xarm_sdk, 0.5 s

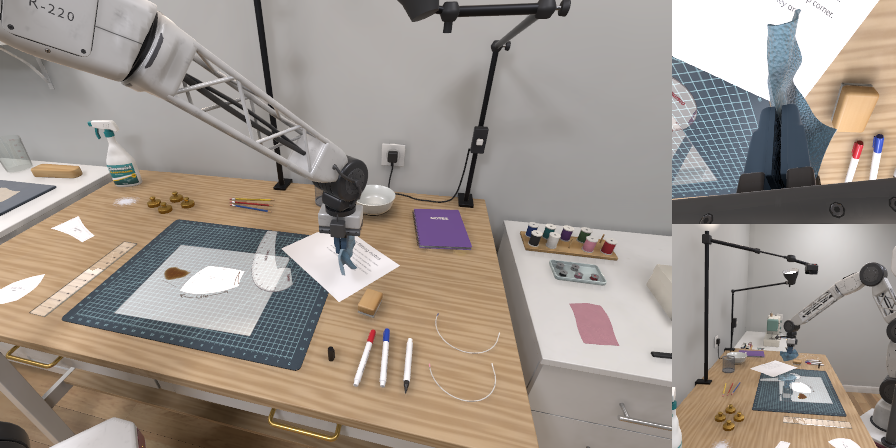R 724 149 121, 1 0 -100, 74 -68 1, 2. Camera 384 -425 624, 41 73 -55, 86 -51 -3
arm.set_servo_cartesian([724.5, 149.1, 121.4, 179.6, -0.2, 47.4])
arm.set_gripper_position(22)

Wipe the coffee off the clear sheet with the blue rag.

arm.set_servo_cartesian([622.5, 224.4, 121.3, 180.0, 0.0, 47.5])
arm.set_gripper_position(38)
